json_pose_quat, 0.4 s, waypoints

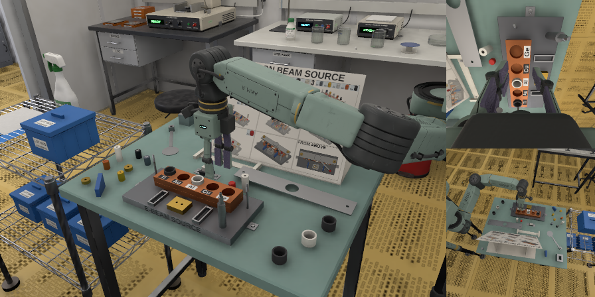R 652 291 127, 1 1 -100, 0 100 1, 46. Base. Camera 211 909 595, 49 -72 -49, -84 -54 -5
{"arm": {"position": [0.652, 0.291, 0.127], "rotation": [0.005, 0.002, 1.000, 0.004], "gripper": 0.046}, "base": [0.000, 0.000, 0.000]}

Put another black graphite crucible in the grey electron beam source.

{"arm": {"position": [0.514, 0.342, 0.124], "rotation": [0.001, 0.001, 1.000, 0.000]}}
